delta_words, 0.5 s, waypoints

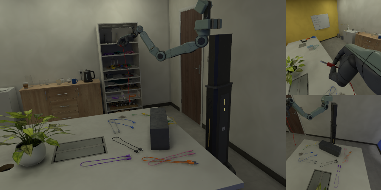R -218 79 2173, -33 74 -59, -87 -1 49, 0, tips 22 44 128, 24 69 130, 8 54 76, -13 51 67. Base. Camera 1574, -1 26 97, 100 5 0

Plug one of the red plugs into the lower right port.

R right 2 up 6 near 2 tipnear 2 cw 2 tipleft 1 open 1t502512494i502489494m500500501r500500501 B500500500
